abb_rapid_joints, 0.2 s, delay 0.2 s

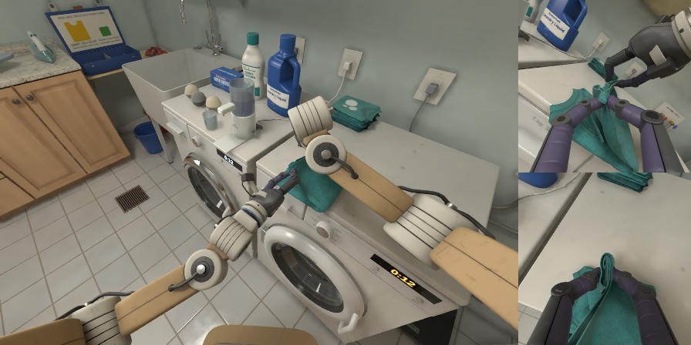R joints 59 0 -55 76 30 -103 128, 584 -139 87, 57 -28 -77, -39 -92 4, 0, tips 0 -7 147, 0 10 148. L joints 20 4 -57 95 22 -18 142, 495 -60 77, 83 -55 -1, -41 -63 66, 0, tips 0 9 144, 0 -7 145. Torso joints 458. Base. Head 3 46. Camera 106 4 478, 69 4 -72, 5 -100 0
T_ROB_R: MoveAbsJ [59.1,-0.4,-55.3,76.1,30.3,-103.3,128.1], vmax, fine, tool0;
T_ROB_R: g_MoveTo 0.4;
T_ROB_R: Set_thumb [0.0,-7.4,147.0];
T_ROB_R: Set_index [0.0,9.6,148.3];
T_ROB_L: MoveAbsJ [19.7,3.9,-56.8,95.3,21.5,-18.1,142.3], vmax, fine, tool0;
T_ROB_L: g_MoveTo 0.0;
T_ROB_L: Set_thumb [0.0,9.3,144.4];
T_ROB_L: Set_index [0.0,-6.8,144.7];
Set_torso [458.0];
Set_base [0.0,0.0,0.0];
Set_head [2.9,45.8];

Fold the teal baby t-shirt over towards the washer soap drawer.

T_ROB_R: MoveAbsJ [59.8,2.9,-52.5,84.6,34.8,-109.2,131.7], vmax, fine, tool0;
T_ROB_R: g_MoveTo 0.0;
T_ROB_R: Set_thumb [0.0,10.9,137.6];
T_ROB_R: Set_index [0.0,-18.3,133.4];
T_ROB_L: MoveAbsJ [22.9,5.2,-61.5,98.7,24.5,-19.4,131.1], vmax, fine, tool0;
T_ROB_L: Set_thumb [0.0,-2.1,139.3];
T_ROB_L: Set_index [0.0,11.0,135.6];
Set_base [0.2,0.2,0.0];
